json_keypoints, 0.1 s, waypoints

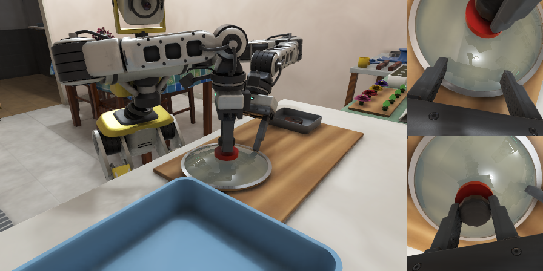R 495 -4 72, 0 0 -100, -86 51 0, 36. L 464 65 40, 25 -53 -81, -91 -42 0, 70. Base. Camera 931 -342 339, -77 49 -42, 54 84 -1
{"right": {"points": [494.8, -3.9, 192.4, 519.0, -18.3, 72.4, 471.2, 10.4, 72.3]}, "left": {"points": [434.6, 127.8, 137.8, 423.1, 45.6, 40.1, 505.1, 83.7, 40.2]}, "base": [0.0, 0.0, 0.000]}

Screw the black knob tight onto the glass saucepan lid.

{"right": {"points": [495.2, -4.1, 189.3, 496.6, -13.8, 69.3, 493.6, 6.0, 69.4]}, "left": {"points": [436.6, 126.1, 133.9, 423.8, 45.1, 35.3, 505.9, 83.0, 35.1]}, "base": [0.2, -0.2, 0.000]}
